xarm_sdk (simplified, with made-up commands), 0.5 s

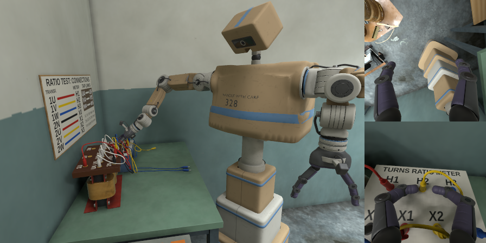R 364 -696 126, 61 -51 -60, -61 -79 5, 26, tips 0 -21 130, 0 21 130. L 251 330 182, 0 0 -100, 47 -88 0, 126, tips 0 75 146, 0 -74 147. Base. Camera 880 400 531, -69 -69 -23, -70 71 -3
right.set_servo_cartesian([364.2, -696.4, 125.5, 175.1, -52.8, -33.6])
right.set_gripper_position(173)
right.move_thumb(0.0, -21.2, 129.9)
right.move_index(0.0, 21.0, 130.2)
left.set_servo_cartesian([251.1, 329.8, 182.4, -179.8, 0.2, 28.2])
left.set_gripper_position(850)
left.move_thumb(0.0, 74.6, 146.0)
left.move_index(0.0, -74.1, 146.5)
base.move(0.0, 0.0, 0.0)

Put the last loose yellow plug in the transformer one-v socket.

right.set_servo_cartesian([342.2, -681.6, 204.1, 179.7, -52.1, -39.9])
right.set_gripper_position(174)
right.move_thumb(0.0, -21.5, 130.0)
right.move_index(0.0, 21.7, 130.3)
left.set_servo_cartesian([251.1, 330.0, 182.4, -179.9, 0.2, 28.2])
base.move(0.1, -0.1, 0.0)
